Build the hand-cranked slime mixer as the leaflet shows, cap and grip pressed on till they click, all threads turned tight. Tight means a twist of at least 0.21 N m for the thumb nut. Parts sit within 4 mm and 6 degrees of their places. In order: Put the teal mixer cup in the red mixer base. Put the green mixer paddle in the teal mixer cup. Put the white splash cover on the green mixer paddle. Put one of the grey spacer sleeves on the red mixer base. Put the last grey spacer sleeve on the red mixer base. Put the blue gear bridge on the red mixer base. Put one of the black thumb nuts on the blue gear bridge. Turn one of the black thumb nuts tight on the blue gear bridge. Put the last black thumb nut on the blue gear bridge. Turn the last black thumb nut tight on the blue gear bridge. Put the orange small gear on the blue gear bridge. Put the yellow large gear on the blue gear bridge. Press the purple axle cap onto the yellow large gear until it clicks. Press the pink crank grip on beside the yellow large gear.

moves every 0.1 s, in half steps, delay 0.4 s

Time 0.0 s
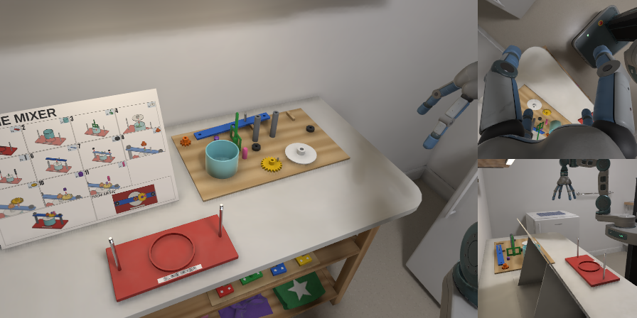C541 R632604404500600500412500453160t500407658i593500658m500593658r407500658e623548333

hold
B504500499
B515500496
B529500493
B542500490
B551499487
B557499484
B560499485
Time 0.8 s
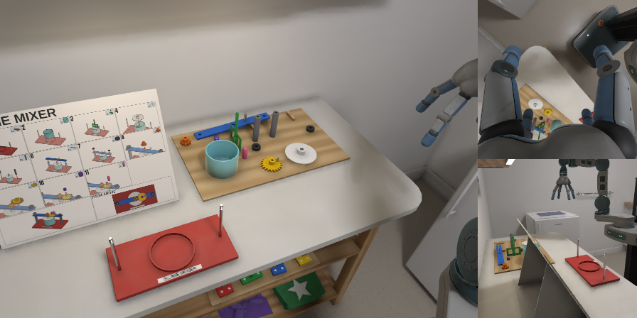C541 R631604407500600500412500453160t500407658i593500658m500593658r407500658e622548335

B558499487
B552499488
B543500490
B530500494
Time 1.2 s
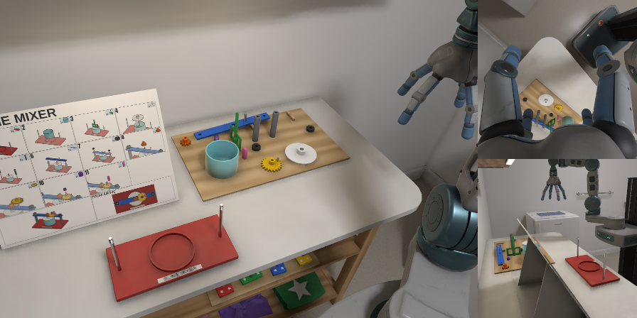C541 R625604426500600500410500457160t500407658i593500658m500593658r407500658e615548354

B516500496
hold
hold
hold
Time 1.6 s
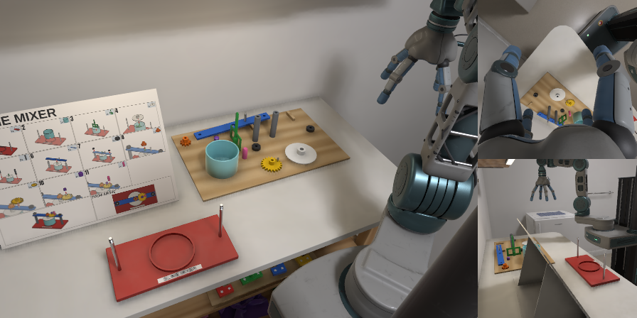C541 R620605445500600500408500460160t500407658i593500658m500593658r407500658e607548374

hold
R478506500500502500500t500507500i493500500m500493500r507500500e483500496
R455512499500504500500t500512500i488500500m500488500r512500500e473500490
R425520498500506500500t500511500i489500500m500489500r511500500
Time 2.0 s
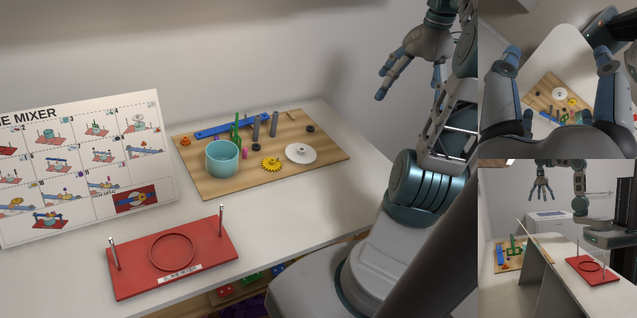C541 R620604447500600500408500460160t500407658i593500658m500593658r407500658e606548377

R406526498500510500500t500511499i489500499m500490499r510500499
R396532499500510500500t500511500i489500500m500490500r511500500
R388534499500510500500t500510500i489500500m500489500r511500500
R387534498500510500500i491500501m500491501r509500501
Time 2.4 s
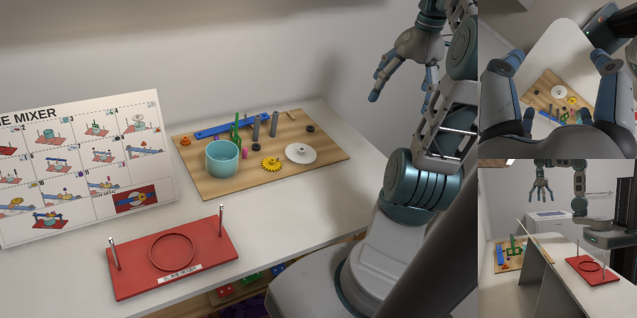C541 R614607447500600500407500462149t500416658i584500658m500584658r416500658e603548376

R388532499500510500500i498500500m500498500r502500500
R388534499500510500500t500506500i492500500m500492500r508500500
R388534499500512500500t500514499i480500499m500480499r520500499
R388534499499512502500t500499499i501500499m500500499r499500499
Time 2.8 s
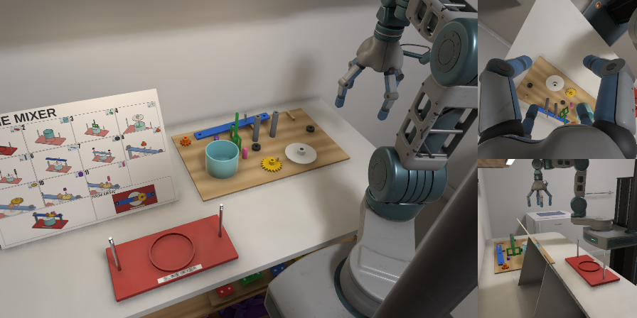C541 R592613446500600500405500469124t500429658i572500658m500572658r428500658e596548374

R388532499501510503500t500494500
R388534499502510501500
R388534499502510501500i505500500m500505500
R388534499499510502500t500499500
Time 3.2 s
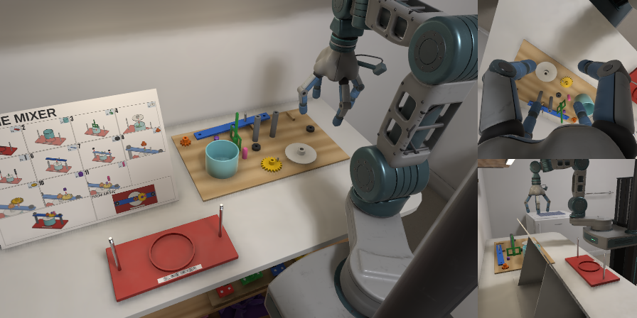C541 R568620446501600500403501478100t500439657i559500658m500559658r441500658e589548377

R390536500499510502500
R390538500502510501500
R391542498502510501500
R396546499501510503500
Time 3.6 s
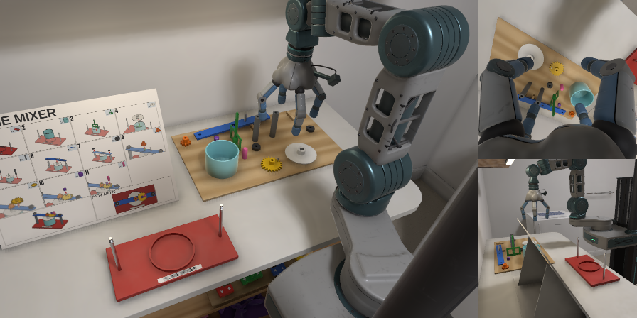C541 R544628446501600500401501485118t500431657i569500657m500569657r431500657e579548382

R402552500501508503500
R419554500502506501500
R441554499502506501500
R468544501
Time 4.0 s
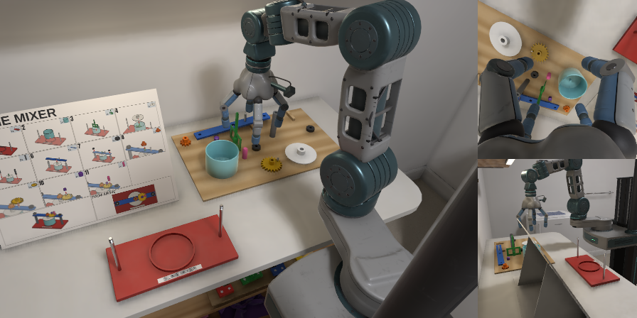C541 R521636445501600500400501493119t500431657i570500657m500569657r431500657e565549390

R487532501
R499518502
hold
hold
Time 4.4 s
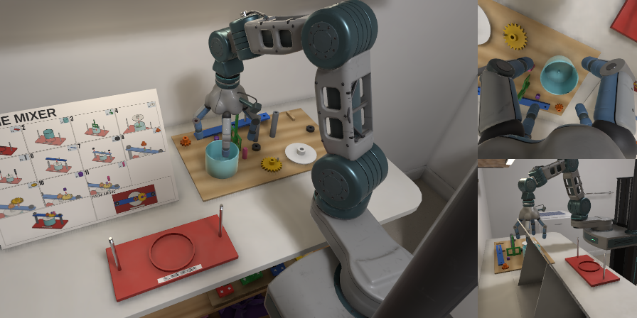C541 R506648445501600500400501498119t500431657i570500658m500569657r431500657e551553396

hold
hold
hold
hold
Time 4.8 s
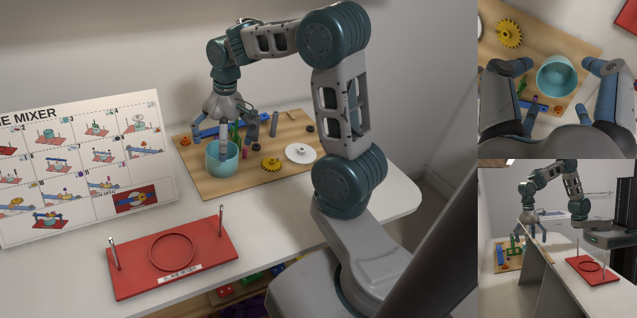C541 R505651445500600500400500498119t500431657i570500658m500569657r431500657e549554398

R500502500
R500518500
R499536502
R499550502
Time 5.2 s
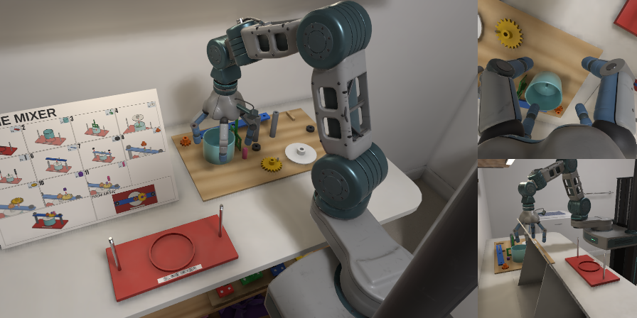C541 R505651445500600500400500498119t500431657i570500658m500569657r431500657e549554398

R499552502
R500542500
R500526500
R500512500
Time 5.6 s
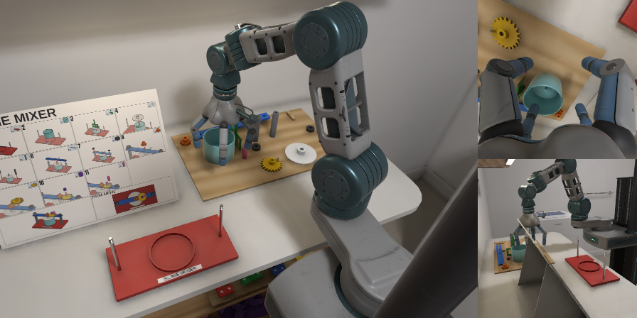C541 R505656446500600500400500498119t500431657i570500658m500569657r431500657e548555399

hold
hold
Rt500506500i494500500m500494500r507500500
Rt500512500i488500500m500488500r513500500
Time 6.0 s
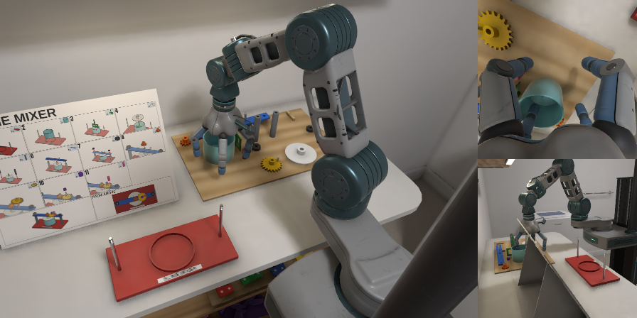C541 R505664446500600500400500498119t500431657i570500658m500569657r431500657e545557402

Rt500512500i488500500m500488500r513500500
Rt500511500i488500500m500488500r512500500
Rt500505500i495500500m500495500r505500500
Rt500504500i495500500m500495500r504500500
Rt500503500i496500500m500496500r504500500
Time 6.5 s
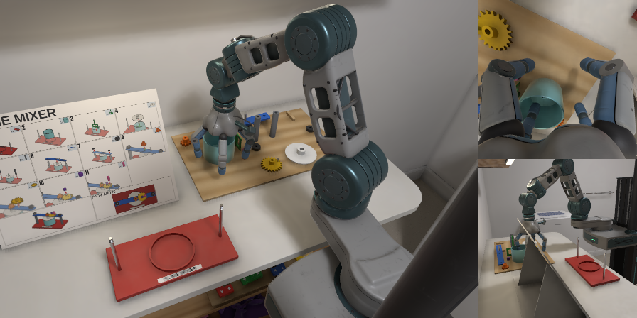C541 R505664446500600500400500498108t500437657i564500658m500564658r436500657e545557402

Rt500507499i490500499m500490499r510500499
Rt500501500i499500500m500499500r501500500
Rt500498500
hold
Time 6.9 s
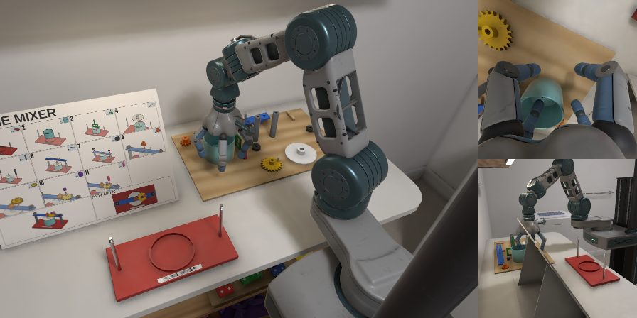C541 R505664446500600500400500498089t500447657i555500658m500554658r446500657e545557402

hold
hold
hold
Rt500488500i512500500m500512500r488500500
